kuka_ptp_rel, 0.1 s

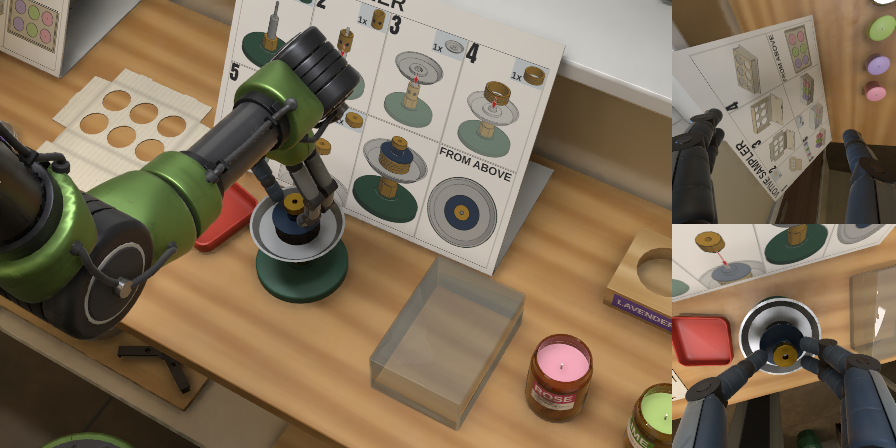R joints -18 9 72 34 -79 91, 475 -48 131, 1 -12 -99, 19 -97 12, 35, tips 0 -27 145, 12 25 146, -12 25 146. L joints 41 1 105 -28 -108 -46, 383 547 280, 35 29 -89, -94 11 -33, 126, tips 0 75 145, 12 -74 147, -12 -74 147. Torso joints 819. Base. Camera 39 -726 1154, 35 48 -80, 77 -64 -4

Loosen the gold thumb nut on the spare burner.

R: PTP_REL {A1 -0.89, A2 -1.16, A3 1.39, A4 -4.33, A5 6.04, A6 13.06}
R: GRIP(32.3)
R: SET_thumb({thumb_x 0.0, thumb_y 4.0, thumb_z 0.2})
R: SET_index({index_x 0.0, index_y -2.0, index_z 0.0})
R: SET_middle({middle_x 0.0, middle_y -1.7, middle_z 0.0})
